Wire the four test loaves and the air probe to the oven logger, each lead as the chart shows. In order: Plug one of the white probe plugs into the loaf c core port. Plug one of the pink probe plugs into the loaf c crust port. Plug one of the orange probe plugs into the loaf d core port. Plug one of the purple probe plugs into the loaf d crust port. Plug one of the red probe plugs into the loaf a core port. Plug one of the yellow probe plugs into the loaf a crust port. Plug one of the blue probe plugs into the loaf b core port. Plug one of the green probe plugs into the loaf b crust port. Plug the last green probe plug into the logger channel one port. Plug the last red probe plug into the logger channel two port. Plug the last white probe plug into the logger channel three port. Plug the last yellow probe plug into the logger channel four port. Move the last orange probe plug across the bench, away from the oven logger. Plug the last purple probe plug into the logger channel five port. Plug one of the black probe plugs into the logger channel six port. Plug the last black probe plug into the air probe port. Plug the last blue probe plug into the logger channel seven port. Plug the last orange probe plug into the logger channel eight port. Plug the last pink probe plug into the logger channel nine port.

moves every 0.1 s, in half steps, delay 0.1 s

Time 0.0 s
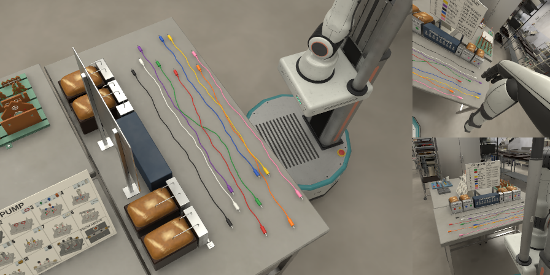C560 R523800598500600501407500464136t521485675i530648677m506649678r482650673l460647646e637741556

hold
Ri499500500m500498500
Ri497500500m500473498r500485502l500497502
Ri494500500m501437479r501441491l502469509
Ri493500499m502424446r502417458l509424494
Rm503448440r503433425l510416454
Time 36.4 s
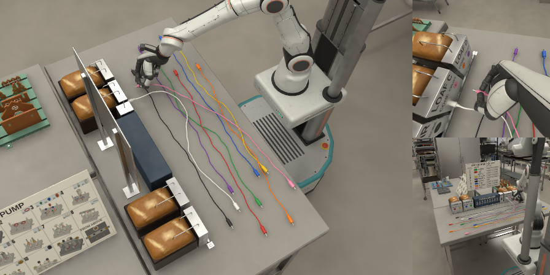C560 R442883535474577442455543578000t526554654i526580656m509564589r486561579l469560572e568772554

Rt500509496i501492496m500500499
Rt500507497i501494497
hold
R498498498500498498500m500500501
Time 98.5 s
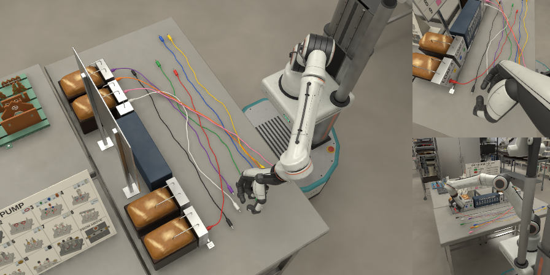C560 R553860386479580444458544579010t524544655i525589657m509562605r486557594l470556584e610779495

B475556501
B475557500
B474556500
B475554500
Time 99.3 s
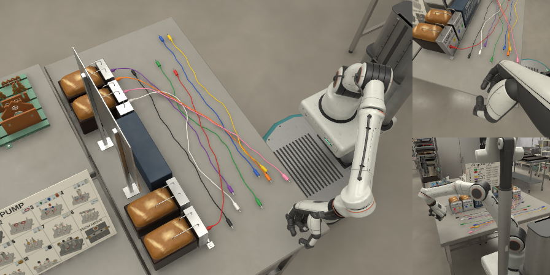C560 R591860359479581445458544580010t524544655i525589657m509562605r486557594l470556584e649779468

B495511500
hold
hold
hold
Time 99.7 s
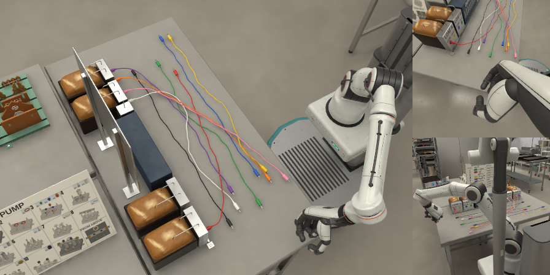C560 R594860357479581445458544580010t524544655i525589657m509562605r486557594l470556584e652779466

hold
hold
hold
hold
R500504502e500508498
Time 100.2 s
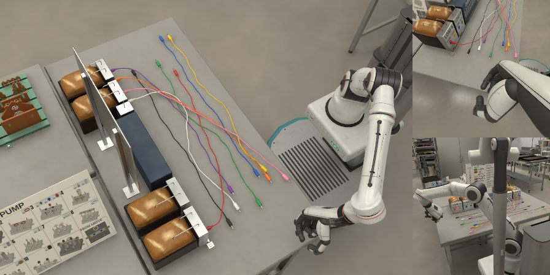C560 R594860356479581445458544579010t524544655i525589657m509562605r486557594l470556584e652779466

R500518502e500522498
R500536504e500536498
R500546504e500542500
R502548502e500544498
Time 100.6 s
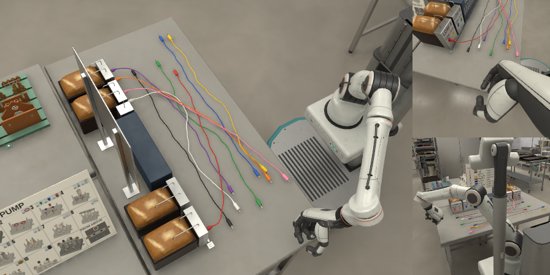C560 R594868357479581445458544580010t524544655i525589657m509562605r486557594l470556584e652786466

R502542502e500542498
R502534502e500542500
R500520504e500536502
hold
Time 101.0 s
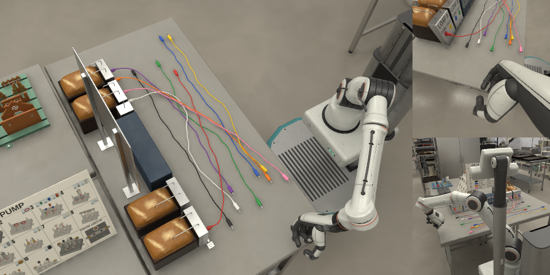C560 R594876357479581445458544579010t524544655i525589657m509562605r486557594l470556584e652795466

hold
hold
hold
hold
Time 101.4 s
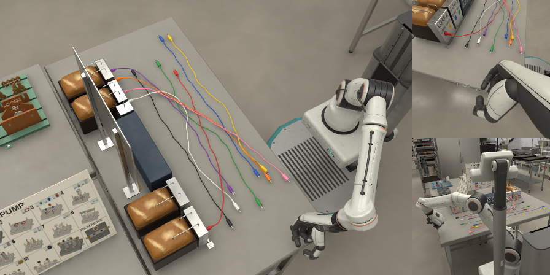C560 R594875357479581445458544580010t524544655i525589657m509562605r486557594l470556584e652795466

R494500522
R489502542
R485502562500494502500
R482502574502484504500
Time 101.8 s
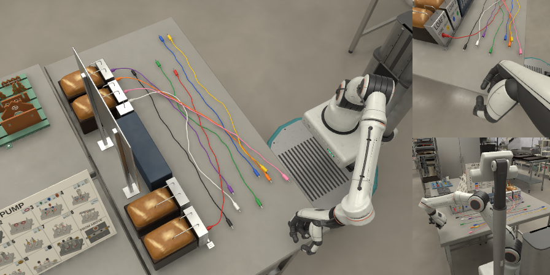C560 R592877366480580444454543578010t524544655i525589657m509562605r486557594l470556584e652791473

R478502578502476508500
R478502576502472508500
R479504572504468510500
R481502568504466510500
